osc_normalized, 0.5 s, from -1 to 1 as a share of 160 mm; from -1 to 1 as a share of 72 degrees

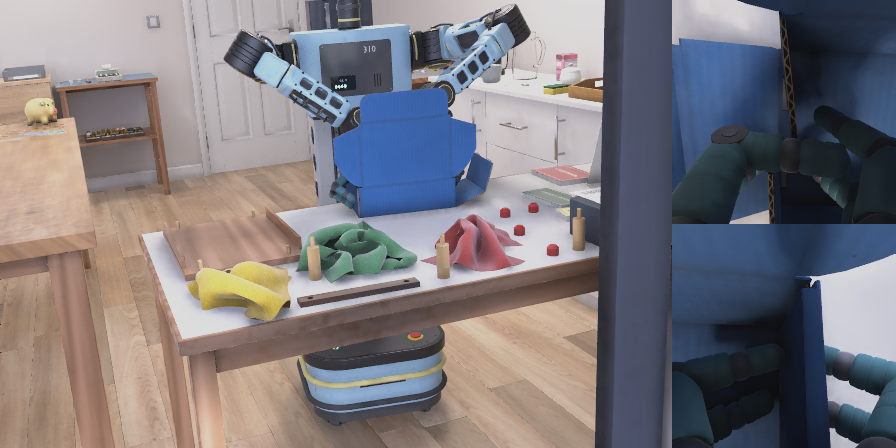R 537 -98 11, 60 -15 -79, -2 -98 18, 8, tips 18 -7 107, 19 17 108, -19 14 107, -19 -15 106. L 505 118 26, 21 0 -98, -1 -100 0, 0, tips 18 30 131, 19 22 83, -19 -17 129, -19 18 128. Base. Camera 2248 -413 491, -95 14 -28, 17 98 -7

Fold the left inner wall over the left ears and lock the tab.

[0.000, 0.000, 0.000, 0.000, 0.000, 0.000, 1.00, 0.000, 0.000, 0.000, 0.000, 0.000, 0.000, 0.000, 0.000, 0.000, 0.000, 0.000, 0.000, 0.000, 0.000, 0.000, 0.000, 0.000, 0.000, 1.00, 0.000, 0.000, 0.000, 0.000, 0.000, 0.000, 0.000, -0.021, 0.003, 0.000, 0.000, 0.000, 0.000, 0.000, 0.000]
